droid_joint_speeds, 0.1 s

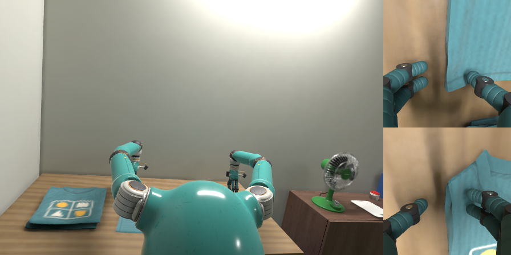R joints 121 61 -107 47 119 -89 -170, 628 -371 32, -18 2 -98, -98 5 18, 50, tips 0 -34 146, 12 33 146, -12 33 147. L joints 119 43 -90 36 -73 95 -165, 662 232 34, -17 1 -99, -98 6 17, 51, tips 0 34 145, 12 -33 147, -12 -33 147. Torso joints 356. Base. Camera -681 251 669, 96 -23 -18, -21 -97 14

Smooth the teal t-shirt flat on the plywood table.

[0.16, 0.17, 0.03, 0.31, -0.10, 0.03, 0.16, 0.60, 0.000, 0.000, 0.000, 0.000, 0.000, 0.000, 0.000, 0.000, 0.000, 0.11, 0.31, 0.03, 0.57, -0.02, -0.10, 0.28, 0.60, 0.000, 0.000, 0.000, 0.000, 0.000, 0.000, 0.000, 0.000, 0.000, 0.000, 0.000, 0.000, 0.00]
